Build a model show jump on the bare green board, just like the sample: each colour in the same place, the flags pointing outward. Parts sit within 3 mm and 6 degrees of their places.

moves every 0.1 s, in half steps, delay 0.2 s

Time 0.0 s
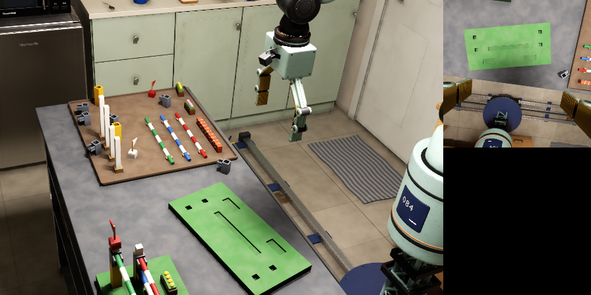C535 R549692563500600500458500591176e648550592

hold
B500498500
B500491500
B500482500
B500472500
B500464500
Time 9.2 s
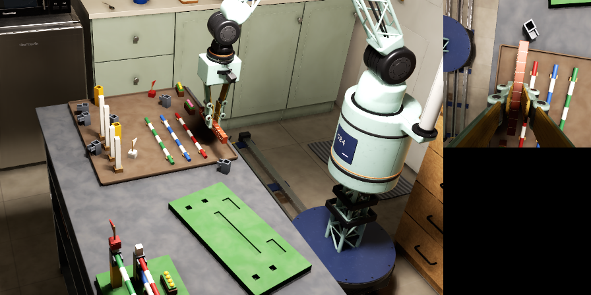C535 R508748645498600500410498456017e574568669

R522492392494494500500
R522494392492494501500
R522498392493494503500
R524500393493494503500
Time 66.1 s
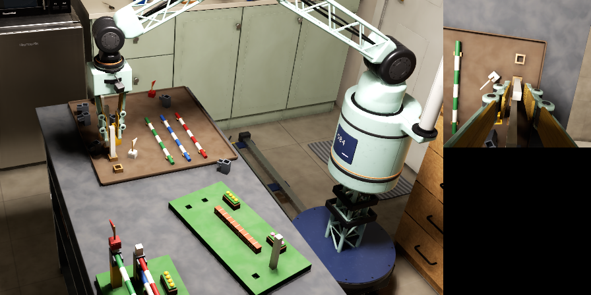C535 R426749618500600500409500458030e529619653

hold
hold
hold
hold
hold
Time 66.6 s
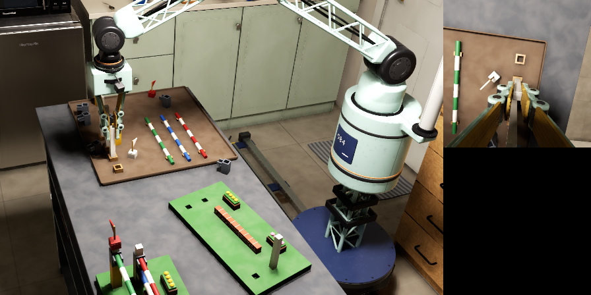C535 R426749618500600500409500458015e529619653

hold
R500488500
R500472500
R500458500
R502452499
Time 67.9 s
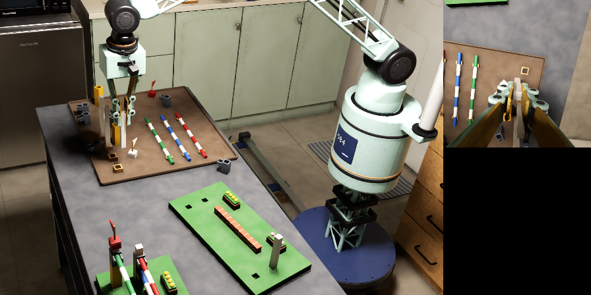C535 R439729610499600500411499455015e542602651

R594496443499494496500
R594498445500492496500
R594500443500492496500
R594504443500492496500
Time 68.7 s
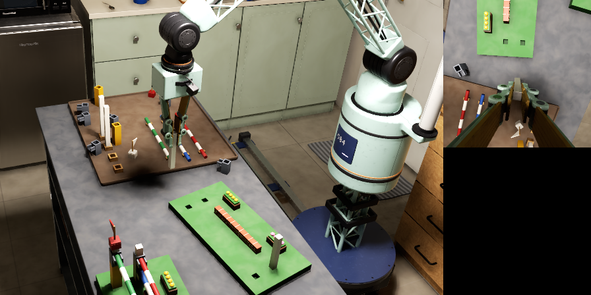C535 R480728585498600500416499445015e567583639

R575526455500494496500
R561530463499496498500
R540536475
R523536487
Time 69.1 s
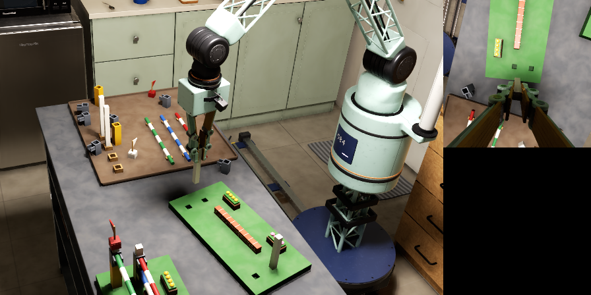C535 R499732573499600501420500441015e576580632

R507532495
R502522499
hold
R500502500
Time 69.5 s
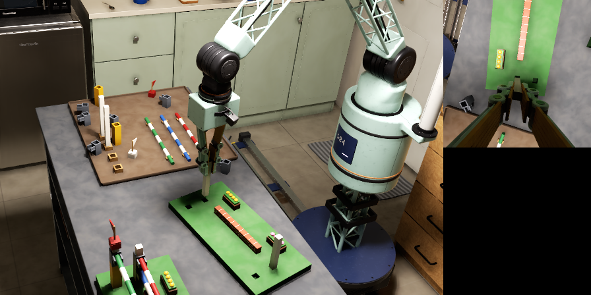C535 R505740570500600501420500440015e577582628

hold
hold
R500502500
R500506500
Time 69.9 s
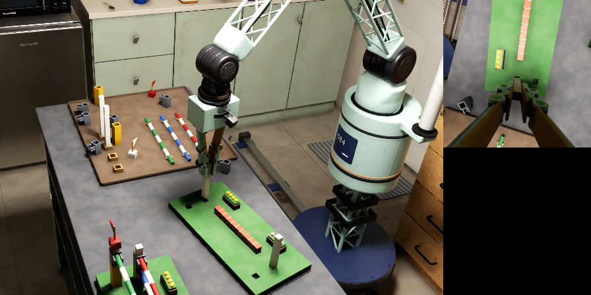C535 R505741570500600500420500440015e576582628

R502508499
R502510499
R500510500
R500510500
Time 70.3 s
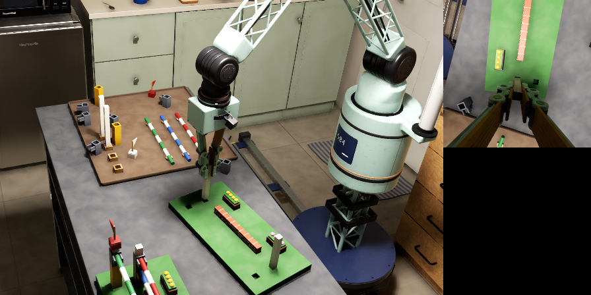C535 R505742570500600500420500440015e576583628

R500510500
R500510500
R500510500
R500510500
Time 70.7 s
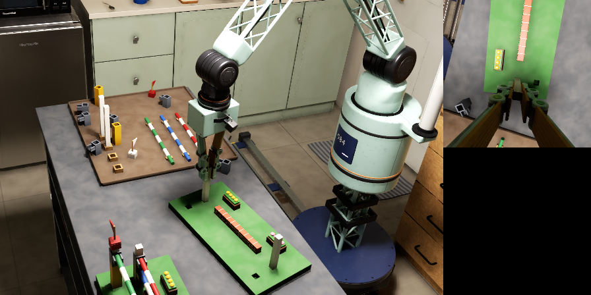C535 R505745570500600500420500440015e575584627

R500510500
R500512500
R500512500
R500512500
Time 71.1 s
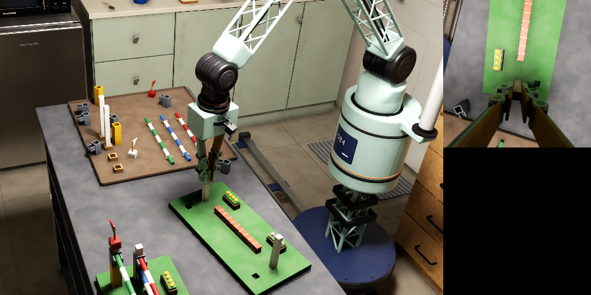C535 R505747570500600500420500440015e574585626

R500510500
R500500500
hold
hold
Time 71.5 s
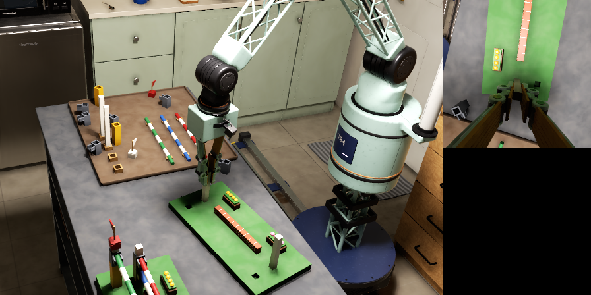C535 R505749570500600500420500440015e574586626

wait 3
R500500500500500500514
R500500500500500500510
hold
hold
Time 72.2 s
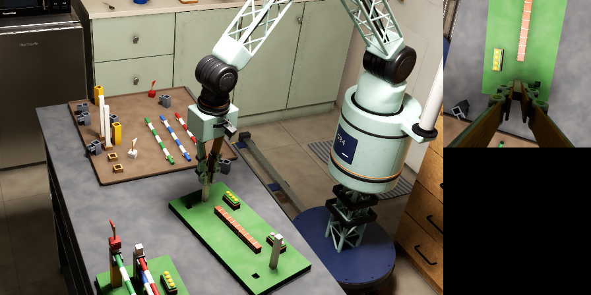C535 R505749570500600500420500440016e574586626

R500498500
R500484500
R500468500
R500452500
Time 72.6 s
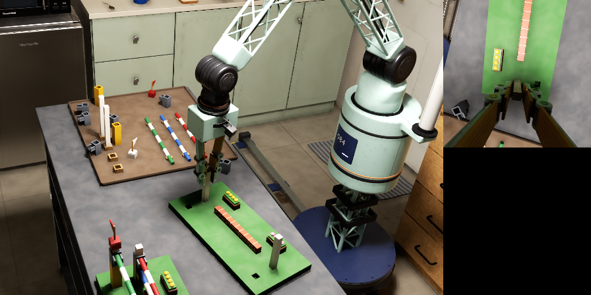C535 R505748570500600500420500440025e574585626

R500446500
R499452503
R495464504499500498505
R481474512
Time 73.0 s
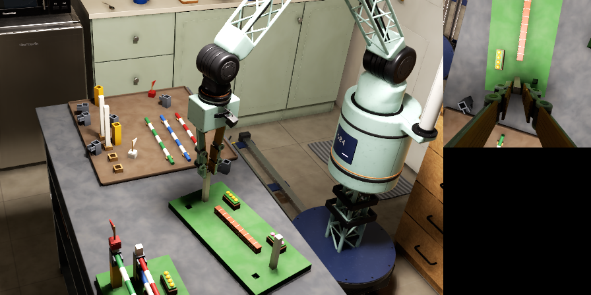C535 R505739570499600500420500440025e577581629

R465478525
R445482539502502499500
R428484552502506499500
R418486559500506500500
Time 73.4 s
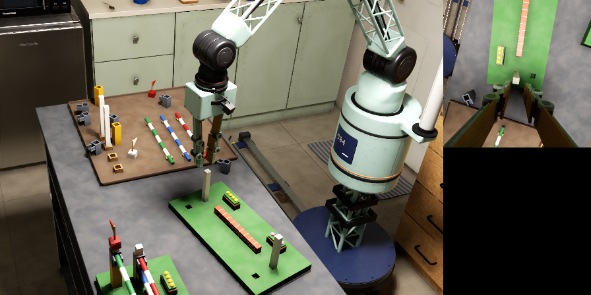C535 R501732573500600500420500440030e577579632

R411488564500506500500
R410490566501508502500
R410492566501508502500
R412494565501508502500
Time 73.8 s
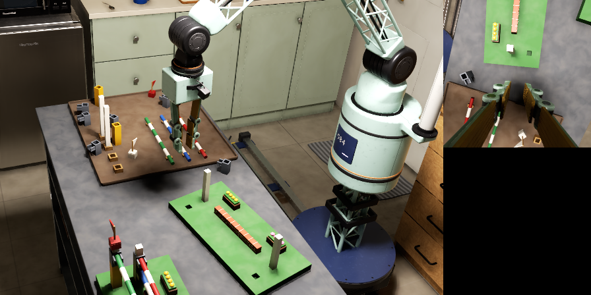C535 R484729585501600500418501443030e568583639

R412494565501508504500
R411496564501508504500
R411494564501508504500
R410496566501508504500
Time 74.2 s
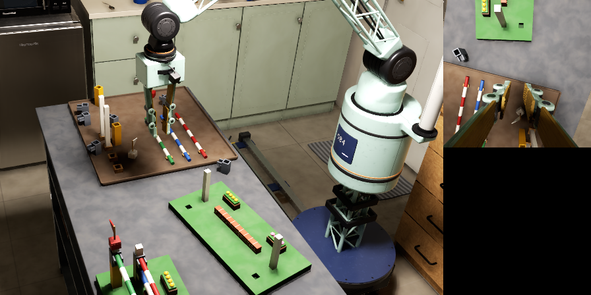C535 R464727600501600499414501448030e557588647

R412494565501506504500
R411494564501506504500
R412496561501508504500
R422498557501508504500
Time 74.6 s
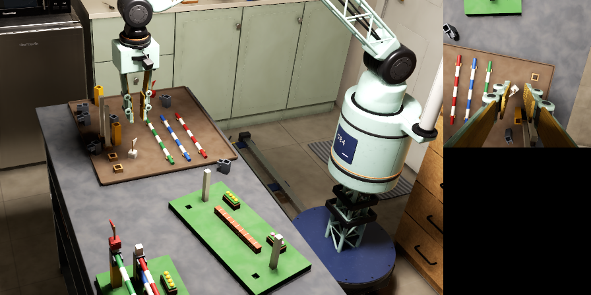C535 R445725614501600499412501453030e546597654

R432498551
R443498540501502504500
R454498531501502502500
R470498521
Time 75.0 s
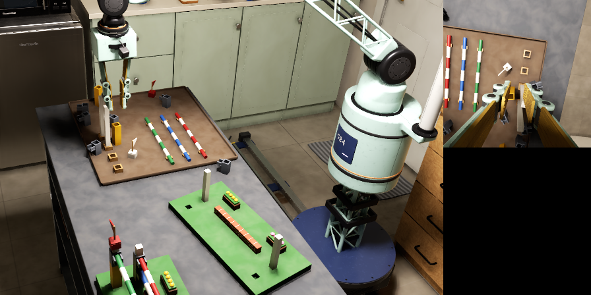C535 R426724628501600500409501458030e533609661

R479500513
R491500506
hold
hold
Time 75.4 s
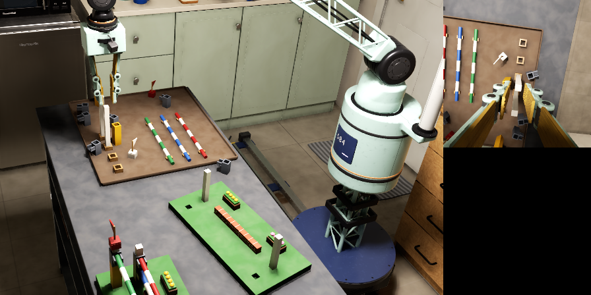C535 R420723632501600499409501458030e530613663

hold
R499512498
R499528498
R499544498
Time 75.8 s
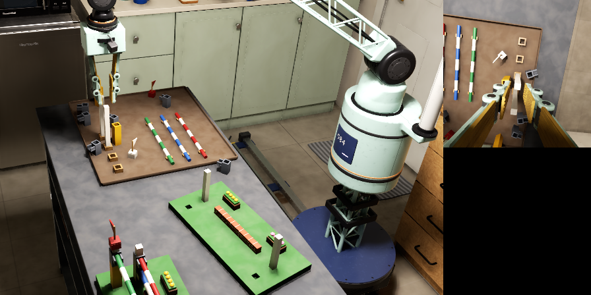C535 R419724633501600500409500458030e530613663

R499552498
R500550500501500502500
R500544500
R502532499
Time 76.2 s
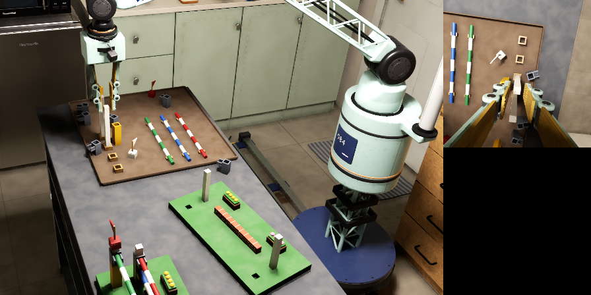C535 R419734632501600500409501458030e528617662

R500524500
R500512500
hold
hold
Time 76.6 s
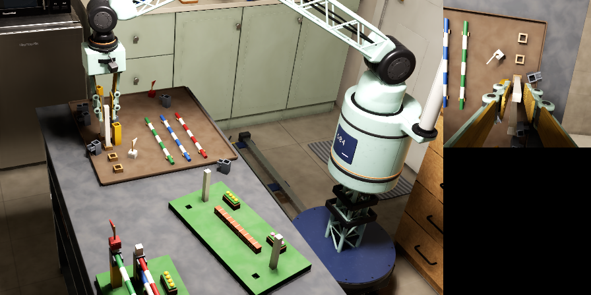C535 R419740632500600500409500458030e527618662

R500500500500500500478
hold
hold
hold
hold
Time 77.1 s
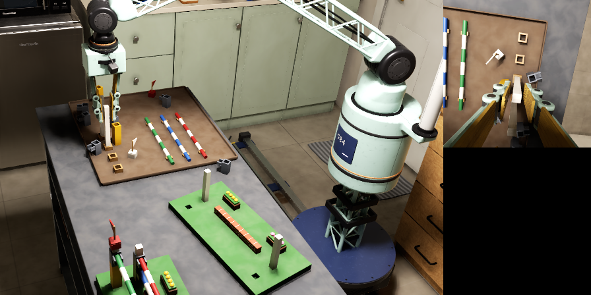C535 R419741632500600500409500458030e527618662

hold
hold
hold
R500488500
R500474500
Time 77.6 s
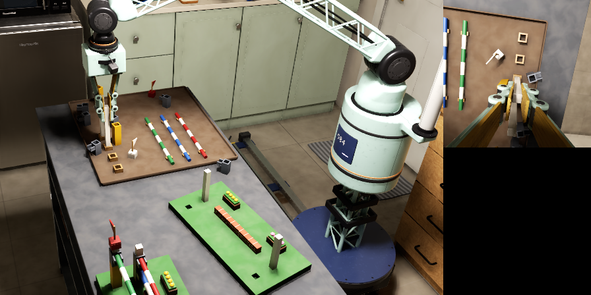C535 R419741632500600500409500458015e527618662

R500460500
R500454500
R503454497
R509458490
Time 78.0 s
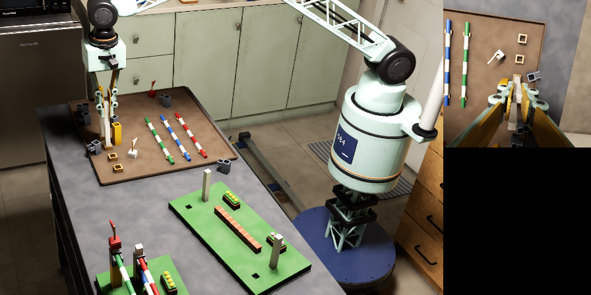C535 R419736632500600500409500458015e528616662

R524466473
R540470456
R557474438502498499500
R567478426502496499500
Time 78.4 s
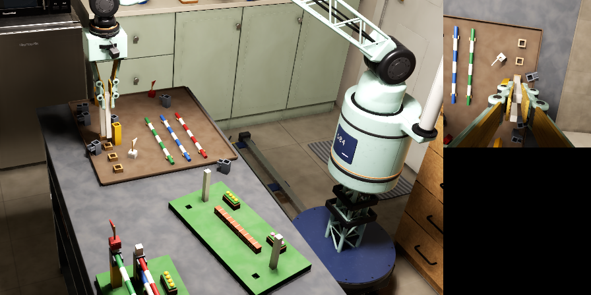C535 R422727630500600500409500458015e532611661

R571484420499496498500
R572486422499496498500
R573488423499496496500
R574492421499496496500
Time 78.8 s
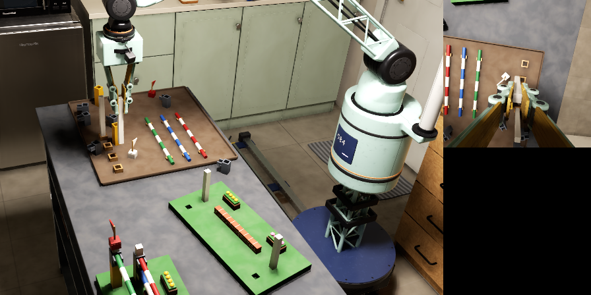C535 R436722614499600501410499456015e542601653

R571494420499496496500
R571496420499496498500
R572496422499494498500
R572496422
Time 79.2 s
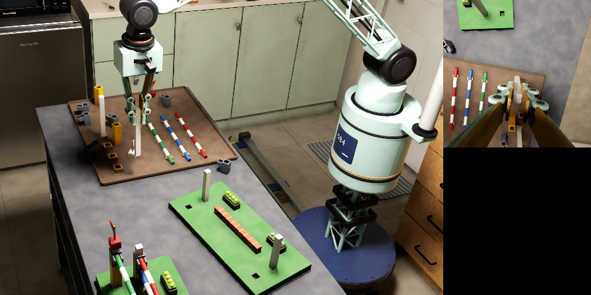C535 R452720597499600501411499454015e552594645

R571498420499496496500
R573498419499496496500
R571500420499496498500
R572500422499496498500
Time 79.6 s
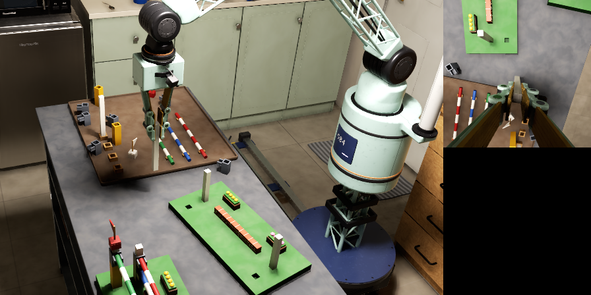C535 R468719579499600501413500451015e561590636

R572502422499496498500
R574500421497496499500
R573500419497496497500
R573500419499496496500
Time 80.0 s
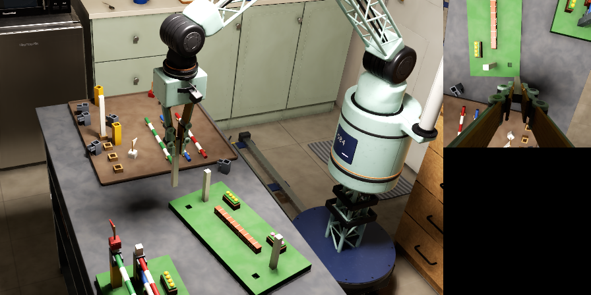C535 R484720561499600502414500448015e570588627

R571504420499494498500
R572504422
R572504422497496499500
R572506422497496499500
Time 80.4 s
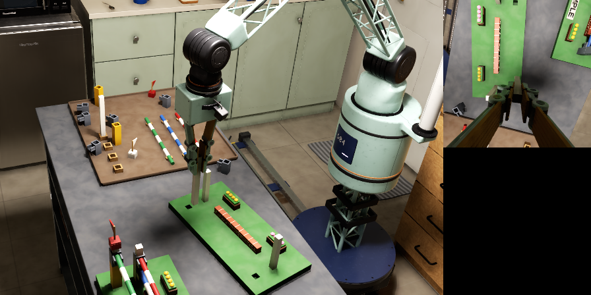C535 R502720541499600502417500445015e580588615

R571506420497496499500
R573506419497496499500
R574510421499496498500
R572512422499496498500
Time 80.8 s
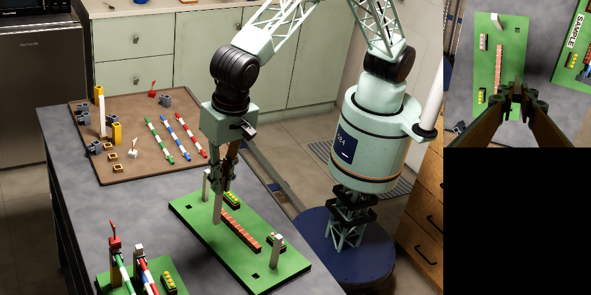C535 R516721526499600501418500443015e586590608

R566514424497496499500
R563518432
R554522442497498497500
R542522455
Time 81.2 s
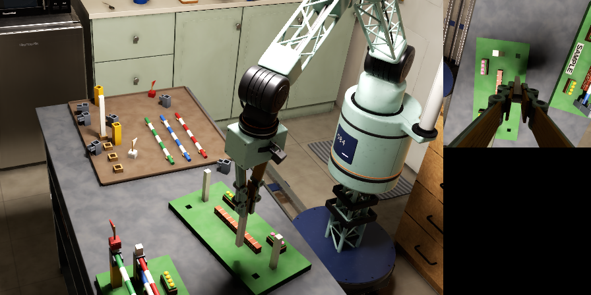C535 R531723508499600502420500441015e593594597

R527528470
R515530483
R506526493
R501518497
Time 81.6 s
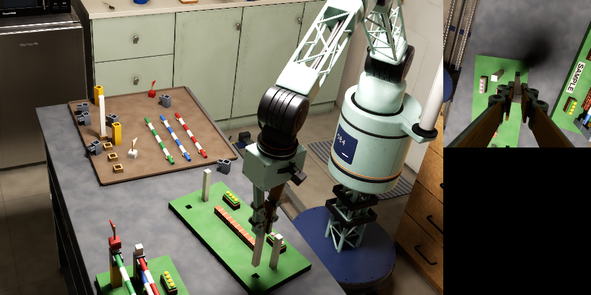C535 R541730497500600501420501440015e597600589

R500510500
hold
hold
hold
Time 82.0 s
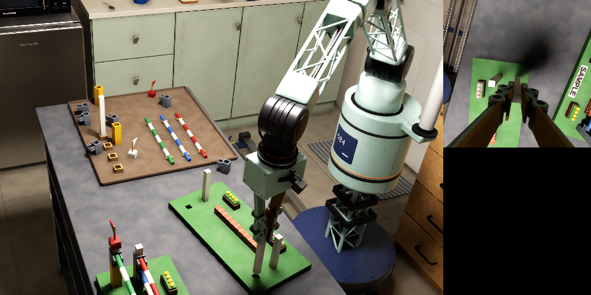C535 R542733497500600501420501440015e596601589

hold
R498504501
R498508501
R498510501
R500510500
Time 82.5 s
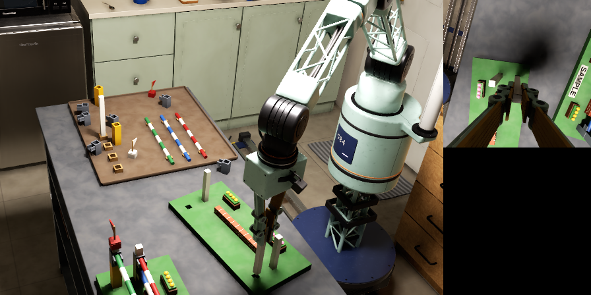C535 R542733497500600500420501440015e596601589

R500510500
R500512500
R500510500
R500510500
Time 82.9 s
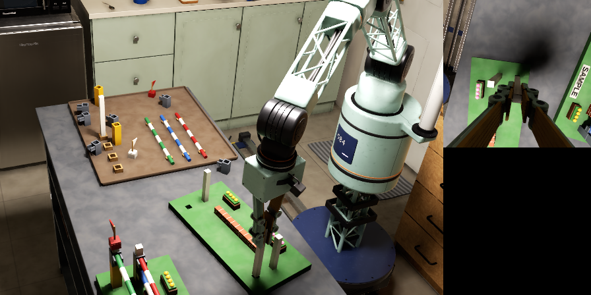C535 R541736497500600501420501440015e596602588

R500510500
R500512500501500502500
R500510500
R500510500
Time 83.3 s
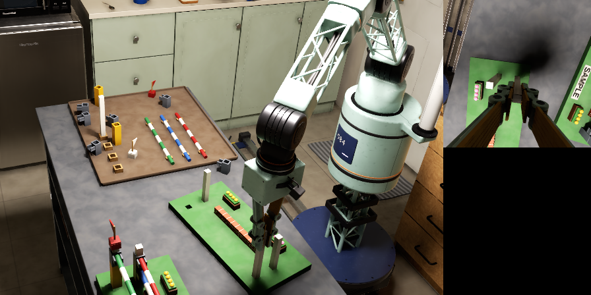C535 R541738497501600500420501440015e596602588

R500510500
R500510500
R500506500
hold
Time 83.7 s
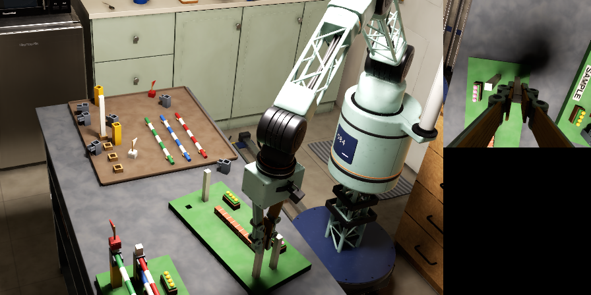C535 R542741497500600500420500440015e595603587

hold
R500500500
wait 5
R498500501500500500515
R498500501500500500510
hold
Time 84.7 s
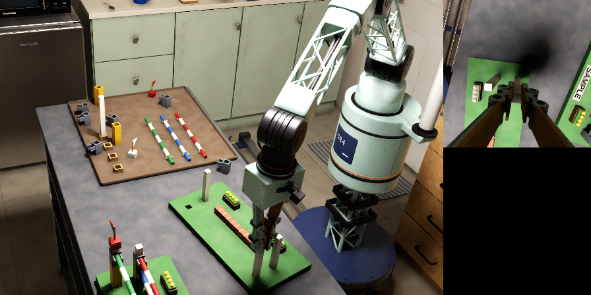C535 R542741497500600501420500440015e596603587

hold
R500492500
R500474500
R500456500
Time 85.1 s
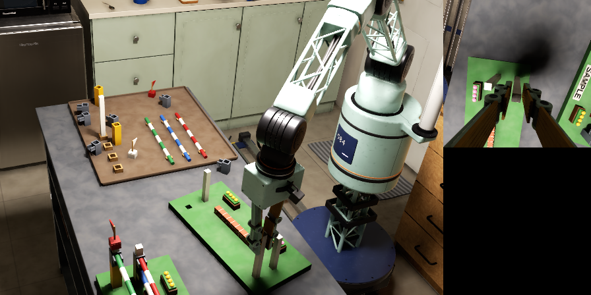C535 R541741497500600501420500440025e595603587

R500442500
R500446500
R502456499
R497468503
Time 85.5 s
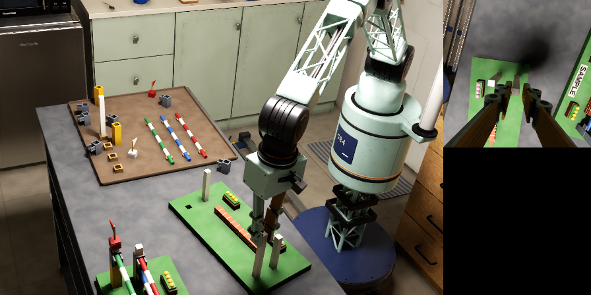C535 R541730497499600500420500440025e597599590

R488478513
R475486529500500500505
R460490546
R445490563
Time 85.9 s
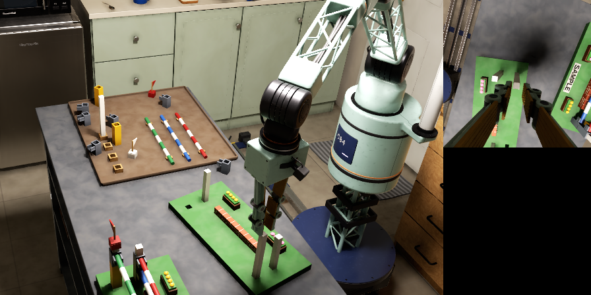C535 R540724498499600500420500440025e598597592

R435492575501502497500
R431494580502504499500
R428496583500504500500
R428496583500504500500
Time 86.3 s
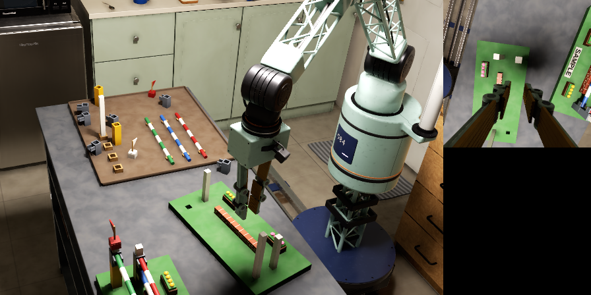C535 R527722513500600500420500440030e590591603

R428498585503504501500
R429500582503504501500
R429500582503504501500
R426500584503504501500
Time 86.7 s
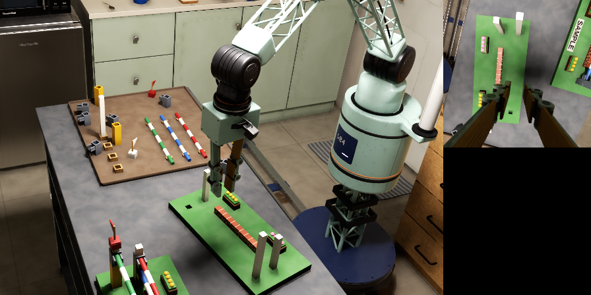C535 R513721529500600499418500443030e584588611

R428500583503504501500
R429500582503504501500
R429502582503504501500
R428502583503504501500
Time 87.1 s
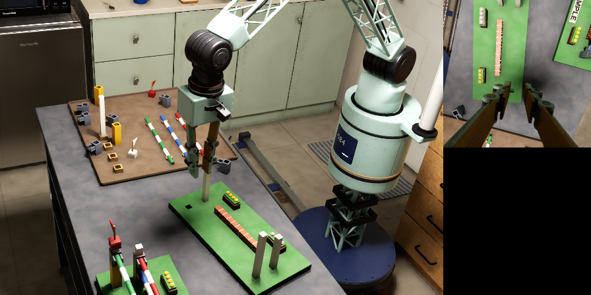C535 R498721548501600499416500445030e576587621

R428502583501504502500
R428502583501504502500
R428502583503504503500
R428502583503504503500
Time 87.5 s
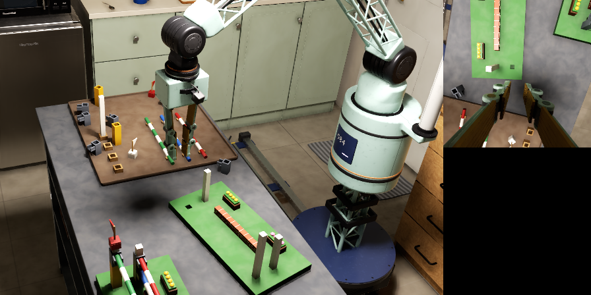C535 R482722566501600499415501448030e568588630

R429502582501504502500
R428504585501504502500
R429502582503504501500
R429502582503504501500
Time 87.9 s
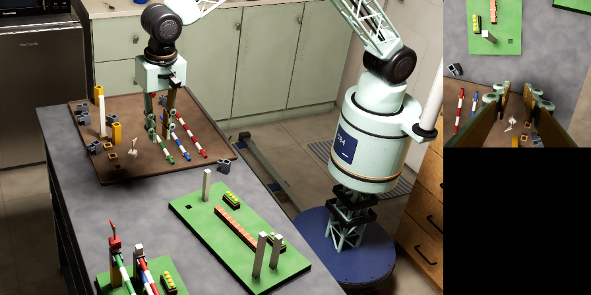C535 R464722587501600499413500450030e557591642

R428502583501504504500
R428504585501504504500
R429502582501506502500
R427504581
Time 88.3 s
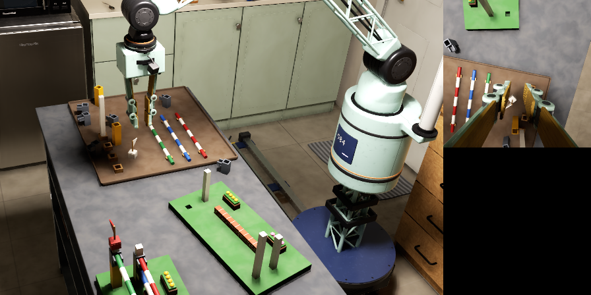C535 R450722604501600500412501453030e550595649

R428504583501504504500
R428502583501504504500
R429502582503504503500
R434504576
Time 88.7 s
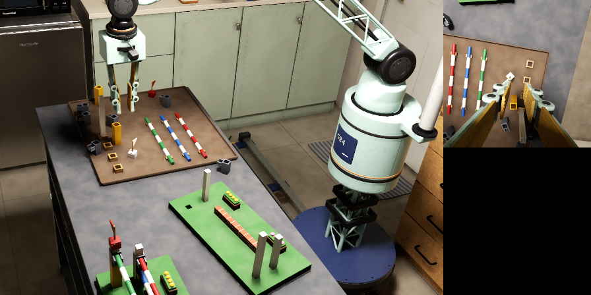C535 R432723624501600499410501456030e538604660

R442504566501502502500
R451502556
R460504544
R470502533
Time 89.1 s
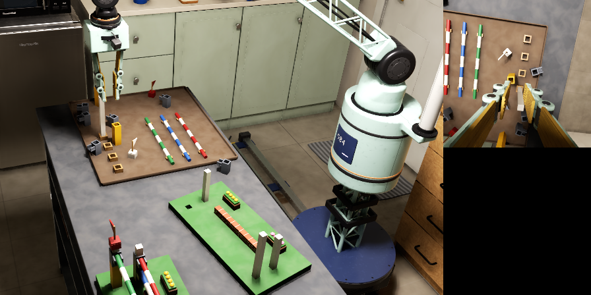C535 R420723639501600500409501457030e531611667

R481502523
R489500511
R495500504
R498500501501502502500
